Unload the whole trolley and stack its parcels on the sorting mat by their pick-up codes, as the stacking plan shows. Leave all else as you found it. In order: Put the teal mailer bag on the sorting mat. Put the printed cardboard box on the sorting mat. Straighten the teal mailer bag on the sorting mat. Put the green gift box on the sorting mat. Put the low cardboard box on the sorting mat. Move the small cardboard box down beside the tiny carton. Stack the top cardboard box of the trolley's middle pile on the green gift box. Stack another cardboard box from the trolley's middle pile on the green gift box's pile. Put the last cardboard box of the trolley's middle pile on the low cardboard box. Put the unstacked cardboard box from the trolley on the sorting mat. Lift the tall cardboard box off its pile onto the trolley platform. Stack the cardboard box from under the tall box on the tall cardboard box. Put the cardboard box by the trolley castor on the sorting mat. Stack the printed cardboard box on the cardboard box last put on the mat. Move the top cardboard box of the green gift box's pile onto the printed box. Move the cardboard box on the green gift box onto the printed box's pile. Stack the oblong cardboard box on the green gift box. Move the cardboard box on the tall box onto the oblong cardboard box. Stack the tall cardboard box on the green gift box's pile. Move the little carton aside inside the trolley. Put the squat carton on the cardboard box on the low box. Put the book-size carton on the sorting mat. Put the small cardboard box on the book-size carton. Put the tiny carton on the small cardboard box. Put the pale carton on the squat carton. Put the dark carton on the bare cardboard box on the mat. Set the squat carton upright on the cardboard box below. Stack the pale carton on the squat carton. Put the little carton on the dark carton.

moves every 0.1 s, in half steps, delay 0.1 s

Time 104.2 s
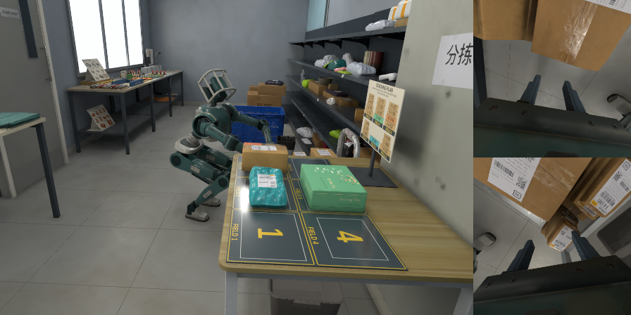C520 R551731725498600497575500434074e492639699 L574730804517598504402518494044e555652872

hold
R500500500500500500500
hold
hold
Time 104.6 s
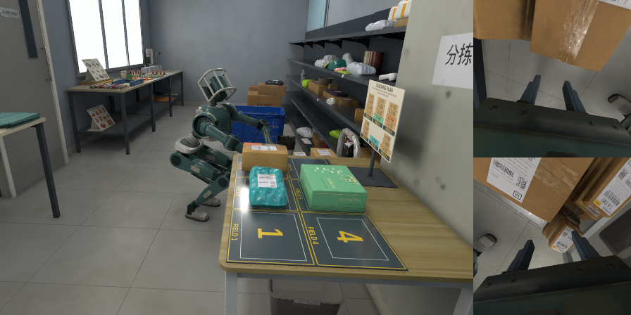C520 R550732726498600497575500433074e492638699 L574730804517598504402517494044e554651872

hold
R501498498
hold
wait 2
R499514502500502500500 L502514496
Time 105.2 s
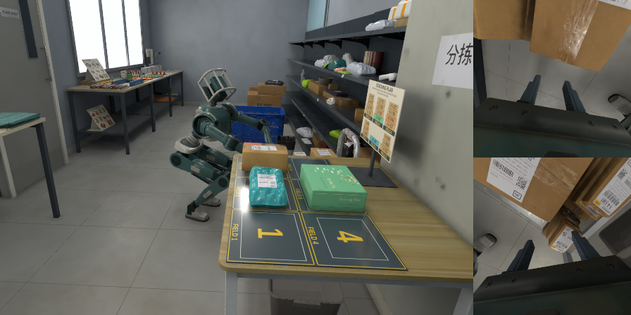C520 R550731725498600497575500433074e492638699 L574730804517598504402517494044e554651872

R498532504 L505530494500502500500
R497554505500504500500 L507554495500504500500
R499568506500506500500 L507570495500506500500e490530475
R499578506 L505578494e487534472
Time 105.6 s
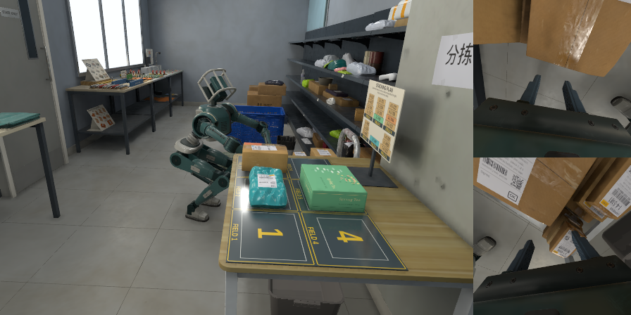C520 R550742726497600497572500431074e494645702 L575741803517598504402517497044e553657868

R500574504500502500500 L507572495500504500500e484536473
R499558502500502500500 L504558497e485530480
R501540503 L501540498
R508518511 L499518488
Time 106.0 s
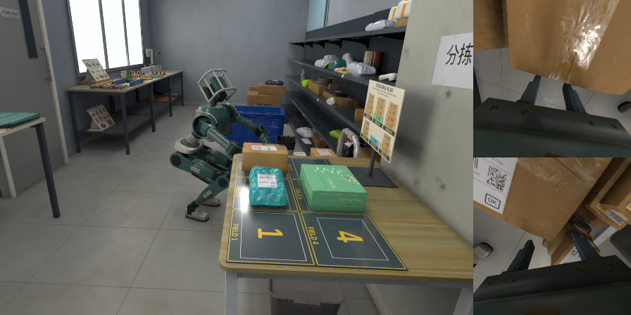C520 R551754727498600497571500430074e496652707 L576753802517598504401517499044e550663863

R507516521 L496508480
R508514526 L496500476
R507512523 L494500475
R507508519 L495500478
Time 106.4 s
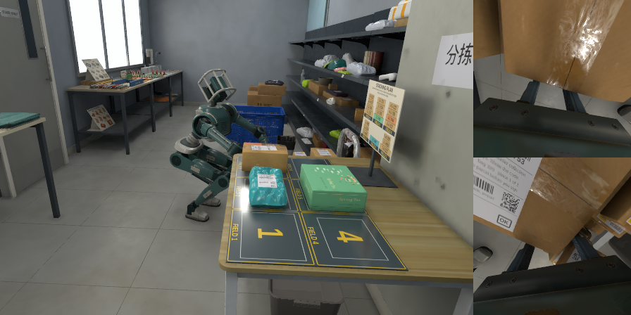C520 R553755731498600496571499430075e499654710 L576755799517598504402517498045e549664860

R507508523e514502518 L493498472
R506506525
R502506523
hold
